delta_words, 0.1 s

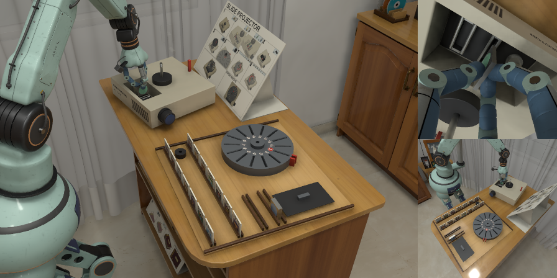R -236 822 1375, 14 99 2, -59 7 81, 2, tips 0 -11 146, 6 5 145, -6 5 145. Base. Camera 918, 0 61 79, 100 0 0

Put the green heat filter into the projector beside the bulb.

R left 2 down 9 near 3 tipaway 1 ccw 1 close 2t500511495i489493493m511493493
